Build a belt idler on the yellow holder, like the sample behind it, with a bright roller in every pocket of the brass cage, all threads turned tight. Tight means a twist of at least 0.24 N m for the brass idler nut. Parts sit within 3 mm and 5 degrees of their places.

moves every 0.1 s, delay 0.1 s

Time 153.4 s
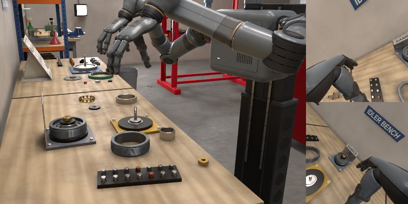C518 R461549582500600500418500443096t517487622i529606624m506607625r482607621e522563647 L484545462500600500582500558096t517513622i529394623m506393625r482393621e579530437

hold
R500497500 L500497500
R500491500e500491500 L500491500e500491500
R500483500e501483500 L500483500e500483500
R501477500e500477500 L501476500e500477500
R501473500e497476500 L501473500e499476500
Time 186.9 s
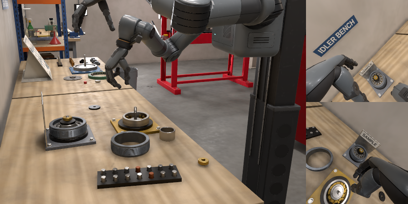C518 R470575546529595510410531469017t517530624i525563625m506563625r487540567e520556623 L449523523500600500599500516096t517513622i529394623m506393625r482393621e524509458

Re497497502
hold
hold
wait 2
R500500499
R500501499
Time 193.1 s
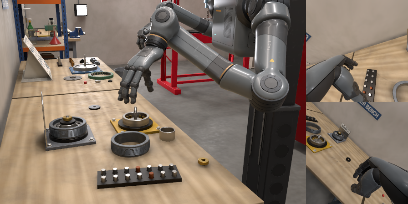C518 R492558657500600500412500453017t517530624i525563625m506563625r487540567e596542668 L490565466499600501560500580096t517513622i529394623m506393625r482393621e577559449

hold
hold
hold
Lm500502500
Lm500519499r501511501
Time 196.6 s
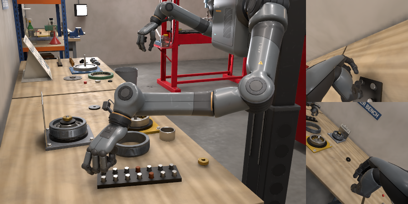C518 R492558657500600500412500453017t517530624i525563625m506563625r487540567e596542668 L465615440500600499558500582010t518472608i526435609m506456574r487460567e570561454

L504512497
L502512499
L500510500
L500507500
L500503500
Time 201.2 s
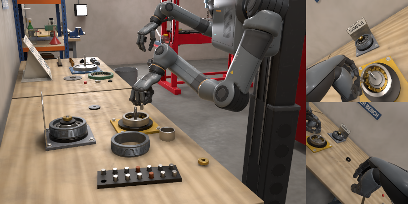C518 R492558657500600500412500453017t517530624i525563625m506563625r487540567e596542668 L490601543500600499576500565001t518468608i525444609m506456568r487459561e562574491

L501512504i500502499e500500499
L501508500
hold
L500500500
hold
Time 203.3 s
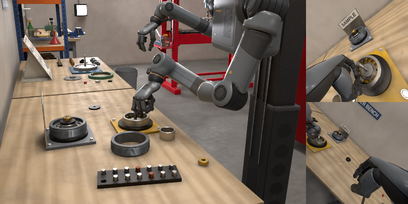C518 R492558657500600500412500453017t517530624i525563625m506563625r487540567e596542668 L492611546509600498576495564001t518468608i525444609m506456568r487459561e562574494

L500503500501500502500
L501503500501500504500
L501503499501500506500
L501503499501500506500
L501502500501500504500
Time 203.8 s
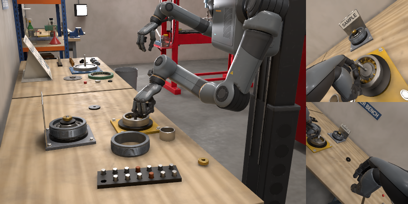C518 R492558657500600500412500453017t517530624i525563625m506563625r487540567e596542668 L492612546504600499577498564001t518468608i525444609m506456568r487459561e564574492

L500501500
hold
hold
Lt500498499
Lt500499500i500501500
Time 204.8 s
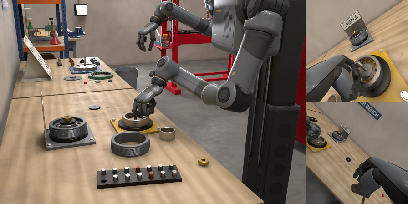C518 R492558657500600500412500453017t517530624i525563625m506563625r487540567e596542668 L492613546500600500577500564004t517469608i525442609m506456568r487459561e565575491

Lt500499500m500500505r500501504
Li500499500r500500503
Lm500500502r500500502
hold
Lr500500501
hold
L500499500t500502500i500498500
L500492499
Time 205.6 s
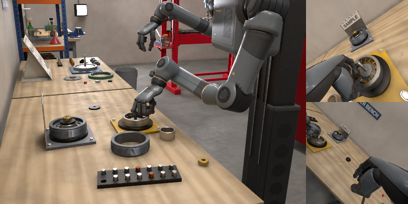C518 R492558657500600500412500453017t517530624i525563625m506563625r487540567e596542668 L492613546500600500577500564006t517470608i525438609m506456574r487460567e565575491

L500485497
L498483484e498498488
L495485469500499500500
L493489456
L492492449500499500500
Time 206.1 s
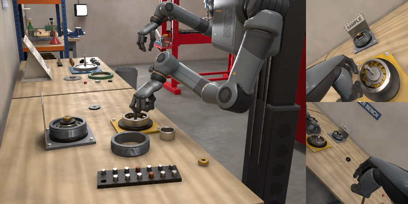C518 R492558657500600500412500453017t517530624i525563625m506563625r487540567e596542668 L490606539500600500576500565009t517471608i526436609m506456574r487460567e565574486

L491494446e511494466
L492496447499499500500e511492467
L491497446499498500500e512491469
L491498446500498500500e513490471
L491499446e514489472
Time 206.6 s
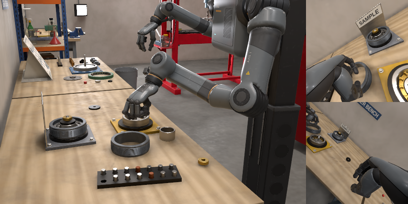C518 R492558657500600500412500453017t517530624i525563625m506563625r487540567e596542668 L486603511500600499575500566009t517471608i526436609m506456574r487460567e572571469

L491500446500499500500e514488475
L491501445500498500500e513487476
L492502446e512487478
L492503446e511487480
L491504447499499501500e509487482
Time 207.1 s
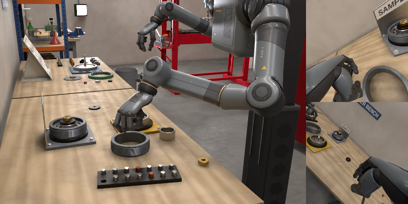C518 R492558657500600500412500453017t517530624i525563625m506563625r487540567e596542668 L481604482501600500573499568009t517471608i526436609m506456574r487460567e578564456

L491506446499498501500e507488484
L492507447500498500500e506489486
L492509448e504489488
L492512453500499501500e502491491
L494514463
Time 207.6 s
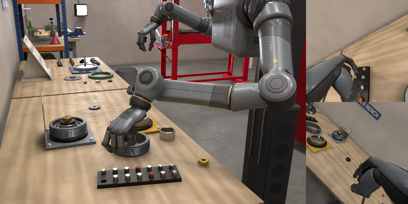C518 R492558657500600500412500453017t517530624i525563625m506563625r487540567e596542668 L477607453501600500572499569009t517471608i526436609m506456574r487460567e582558447

L496515474500499501500
L498514485
L499513494499499500500
L500508500
L500503501
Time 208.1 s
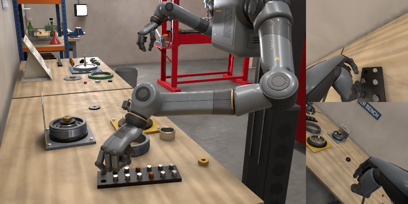C518 R492558657500600500412500453017t517530624i525563625m506563625r487540567e596542668 L475615441500600500571500570009t517471608i526436609m506456574r487460567e582557447

hold
hold
L500505501
L499510501
L499511501
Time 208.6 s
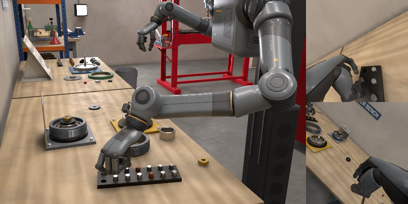C518 R492558657500600500412500453017t517530624i525563625m506563625r487540567e596542668 L475616441500600499571500571009t517471608i526436609m506456574r487460567e581557447

L499510500
L500508500
L500505500
L500502500
hold
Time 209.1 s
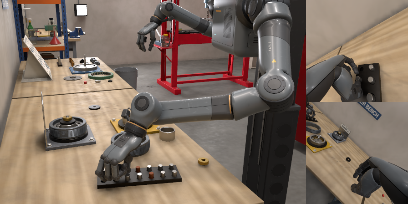C518 R492558657500600500412500453017t517530624i525563625m506563625r487540567e596542668 L474621441500600499571500571009t517471608i526436609m506456574r487460567e581559449

hold
Lt500494500i500505500
hold
Li500505500
Lt500503500i500505500
Lt500502499i500502499
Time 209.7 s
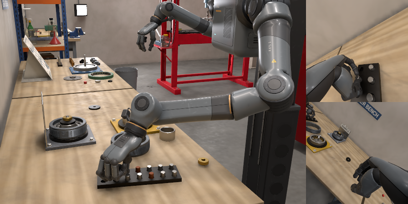C518 R492558657500600500412500453017t517530624i525563625m506563625r487540567e596542668 L474621441500600499571500571002t517467608i525440609m506456574r487460567e581559449

Lt501499498i500502498m500500498r500500497
Lm500500497
Lt501495499i500503499m500500497r500500497
Lt500496499m500500497r500500497
Lm500500497r500500497
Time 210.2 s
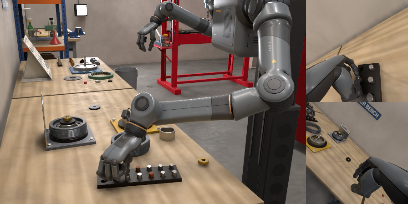C518 R492558657500600500412500453017t517530624i525563625m506563625r487540567e596542668 L474621441500600499571500571002t518467607i525442609m506456571r487460563e581559449

Lm500500497
L500496500m500500497r500499498
L500488500
L501478504500501500500
L502470512500503500500e504492491
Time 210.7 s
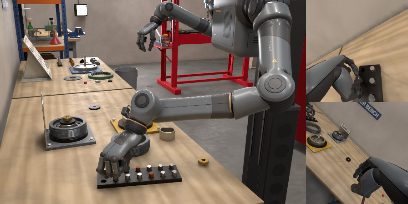C518 R492558657500600500412500453017t517530624i525563625m506563625r487540567e596542668 L474618441500600499571500571001t517467607i525442609m506456567r487459560e581558448

L504468523500505500500e504493492
L505470536500506500500e502497497
L507476547500506500500e500502503
L507482551500506499500e497506506
L508486553501506499500e494508509
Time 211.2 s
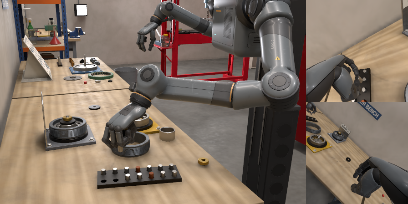C518 R492558657500600500412500453017t517530624i525563625m506563625r487540567e596542668 L477603459500600499577501563001t517467607i525442609m506456567r487459560e582557446

L507490554501506500500e492509511
L507492554500507500500e490510513
L508494554500507499500e488511514
L508496555500506499500e487511516
L507498555500506500500e486511518
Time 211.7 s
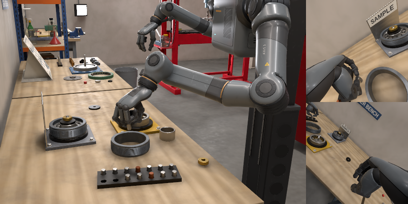C518 R492558657500600500412500453017t517530624i525563625m506563625r487540567e596542668 L481598488500600499584500554001t517467607i525442609m506456567r487459560e578562452

L507500555500507500500
L508501554501507500500
L508501554501506500500
L508503554500506499500e483509525
L507505553500506499500e483507525
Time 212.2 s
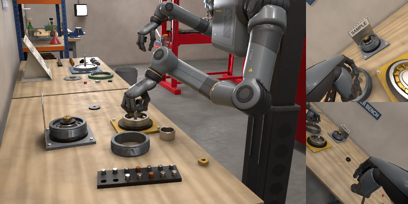C518 R492558657500600500412500453017t517530624i525563625m506563625r487540567e596542668 L485598517500600499590501544001t517467607i525442609m506456567r487459560e571568464

L507507552501507500500e485507525
L506509545501506500500e489506523
L505511535500504500500e492504519
L504512522500503500500
L502513510
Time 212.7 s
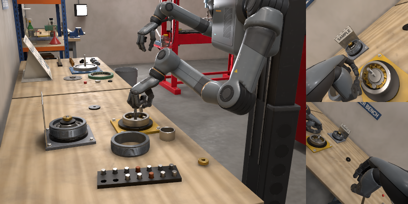C518 R492558657500600500412500453017t517530624i525563625m506563625r487540567e596542668 L488603541500600499594500535001t517467607i525442609m506456567r487459560e563571477

L501511503
hold
hold
L500500499
hold
L500501500499500499500
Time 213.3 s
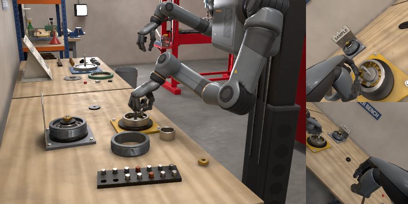C518 R492558657500600500412500453017t517530624i525563625m506563625r487540567e596542668 L489607542500600499594500534001t517467607i525442609m506456567r487459560e564571478

L500502502498500497500
L499504503497500496500
L499505502497500497500i500503499
L500505501498500498500
L500505500498500498500
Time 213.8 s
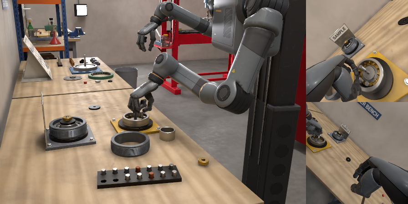C518 R492558657500600500412500453017t517530624i525563625m506563625r487540567e596542668 L488608543504600496594497534001t517467607i525443609m506456567r487459560e562571480

L501505499i500503498
L502505498
L503504497
L502503498
L501502499
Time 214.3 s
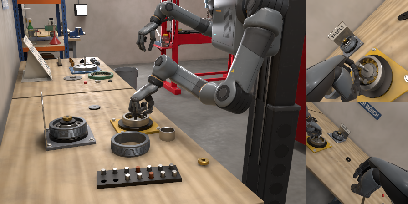C518 R492558657500600500412500453017t517530624i525563625m506563625r487540567e596542668 L489611542506600494594496534001t517467607i525443609m506456567r487459560e562572481

L500503500
L500503500
L501504500501500501500
L501505499503500502500
L500500499500500500500
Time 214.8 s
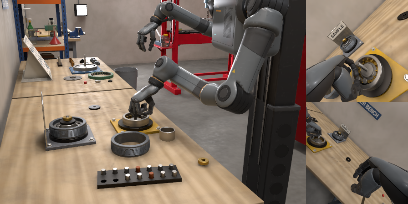C518 R492558657500600500412500453017t517530624i525563625m506563625r487540567e596542668 L489612542506600494594497534001t517467607i525443608m506456567r487459560e563572480

L500499498499500500500
hold
L500500500
hold
hold
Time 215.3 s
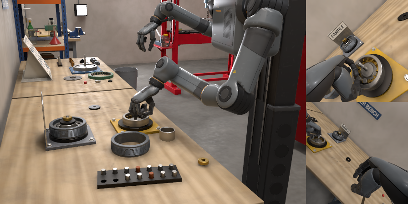C518 R492558657500600500412500453017t517530624i525563625m506563625r487540567e596542668 L489612542505600495594497534001t517467607i525443608m506456567r487459560e563572480

L500495499501500501500
L500491499502500501500
L501491499504500504500
L501492499505500506500
L502496499504500505500
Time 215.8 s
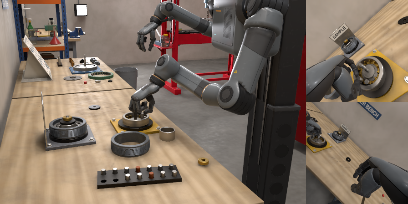C518 R492558657500600500412500453017t517530624i525563625m506563625r487540567e596542668 L489609542502600498594499534001t517467607i525443608m506456567r487459560e564572478

L501498500
hold
hold
L499500500499500499500
L498500501496500496500
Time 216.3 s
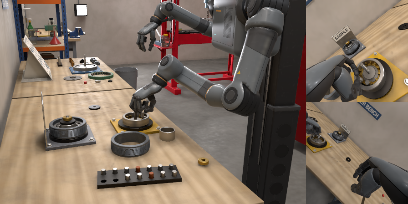C518 R492558657500600500412500453017t517530624i525563625m506563625r487540567e596542668 L490608542497600502594502534001t517467607i525443608m506456567r487459560e567572477

L497501501494500492500
L496501502492500490500
L496501502492500491500
L498501502495500495500
L500502500498500497500
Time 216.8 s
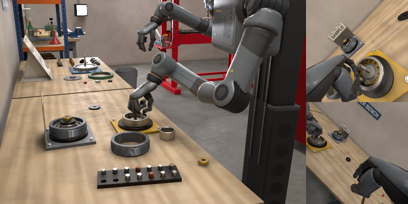C518 R492558657500600500412500453017t517530624i525563625m506563625r487540567e596542668 L488609542510599491594494534001t517467607i525443608m506456567r487459560e560571483

L500502500498500497500
L500502500496500496500
L501503499497500496500
L502504498
L503503498
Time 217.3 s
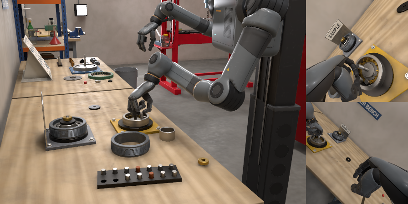C518 R492558657500600500412500453017t517530624i525563625m506563625r487540567e596542668 L489610542517598486593489535001t517467607i525443608m506456567r487459560e557571486

L502503499
L501503499
L500503500
L500503500501500502500
L501504499503500504500
